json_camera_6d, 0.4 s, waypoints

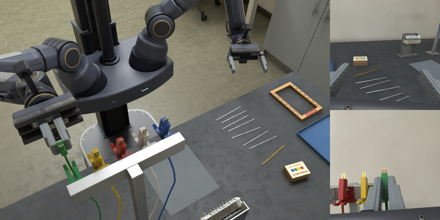R -170 54 489, 49 42 -76, -86 38 -34, 9. L 320 -154 1150, 4 79 -61, -100 3 -3, 110. Base. Camera 936, 0 -66 -75
{"right": {"position": [-0.170, 0.054, 0.489], "rotation": [-0.147, -0.823, -0.549, -0.862, 0.379, -0.337], "gripper": 0.009}, "left": {"position": [0.320, -0.154, 1.150], "rotation": [0.010, -0.608, -0.794, -0.999, 0.026, -0.032], "gripper": 0.110}, "base": [0.000, 0.000, 0.000]}

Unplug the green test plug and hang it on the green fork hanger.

{"right": {"position": [-0.168, 0.057, 0.484], "rotation": [-0.148, -0.822, -0.550, -0.862, 0.380, -0.336], "gripper": 0.000}, "left": {"position": [0.320, -0.154, 1.150], "rotation": [0.009, -0.609, -0.793, -0.999, 0.026, -0.032], "gripper": 0.110}, "base": [0.000, 0.000, 0.000]}
